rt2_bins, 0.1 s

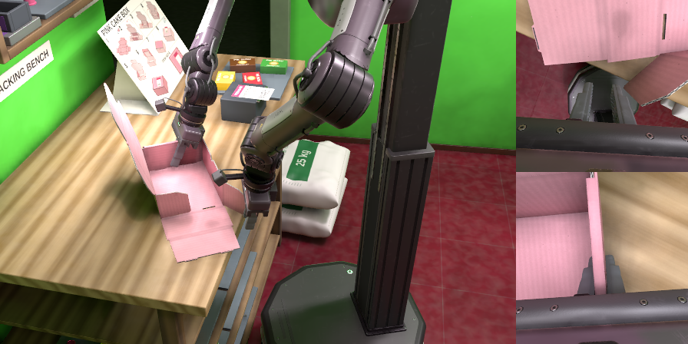R 473 -103 850, 41 7 -91, 16 -99 0, 9. L 312 181 855, 14 -20 -97, -3 -98 20, 24. Base. Camera 434 1208 1710, -11 -81 -57, -99 15 -2

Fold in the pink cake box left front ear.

0 128 128 128 128 128 128 251 123 112 127 128 130 124 218 128 128 128
